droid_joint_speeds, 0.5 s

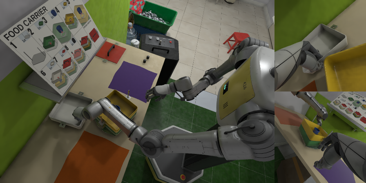R joints -2 23 -55 127 -20 -61 39, 433 -39 923, 27 13 -95, 86 41 30, 49, tips 13 18 135, 25 83 135, 6 83 136, -12 84 132. L joints 42 15 -25 53 20 -56 22, 791 219 849, -9 0 -100, -99 6 9, 0, tips 17 -42 134, 25 -58 136, 6 -56 135, -11 -54 132. Torso joints 862. Base. Camera 466 534 1817, 8 -55 -83, -93 -33 14

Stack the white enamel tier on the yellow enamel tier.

[0.00, 0.00, 0.00, 0.00, 0.00, 0.00, 0.00, 0.53, 0.000, 0.000, 0.000, 0.000, 0.000, 0.000, 0.000, 0.000, 0.000, 0.000, 0.000, 0.000, -0.12, 0.04, 0.03, 0.28, -0.11, -0.01, 0.07, 1.00, 0.010, -0.055, -0.045, -0.006, 0.035, -0.022, -0.001, 0.019, -0.013, 0.001, 0.011, -0.006, 0.000, 0.000, 0.000, 0.000]
